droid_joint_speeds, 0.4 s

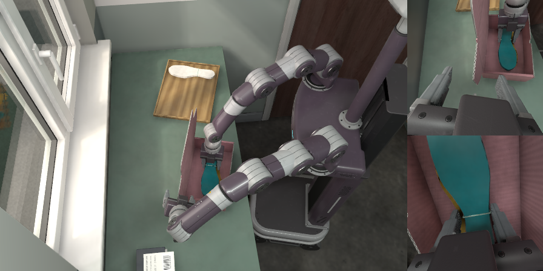R joints -36 64 25 55 12 32 -63, 457 131 44, -1 13 -99, 100 -1 -1, 55. L joints 39 73 -8 54 -138 -86 32, 544 383 254, 18 -72 -67, -96 1 -27, 80. Torso joints 804. Base. Camera 385 894 1541, 7 -52 -85, -99 -15 0

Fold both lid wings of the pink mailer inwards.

[0.00, 0.02, -0.01, -0.02, -0.01, 0.02, -0.01, 0.20, 0.00, 0.00, 0.00, 0.00, 0.00, 0.00, 0.00, 0.15, 0.000, 0.000, 0.000, 0.000]
